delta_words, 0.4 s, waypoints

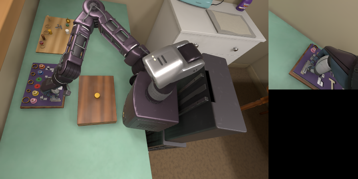R -234 642 252, 1 99 -14, -100 0 -8, 1, tips 12 29 105, 13 48 105, 5 37 60, -8 34 53, -18 33 48. Base. Camera 1490, 20 87 45, 97 -23 0

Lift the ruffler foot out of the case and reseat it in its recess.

R up 2 tipaway 8 tipleft 1 close 1t500504499i500496499m500500500r500500500l500500500 B500500500
